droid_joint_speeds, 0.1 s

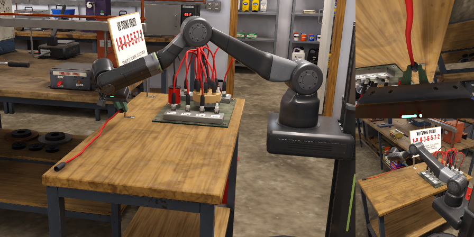R joints -17 74 38 -33 87 -59, 751 32 73, -10 -60 -79, 99 -12 -4, 16. Torso joints 498. Base. Camera 190 1677 576, 19 -93 -30, -98 -20 2

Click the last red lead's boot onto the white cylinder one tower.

[0.09, -0.71, 1.02, 0.66, -0.31, 0.29, 1.00, -0.001, 0.000, 0.000, 0.00]
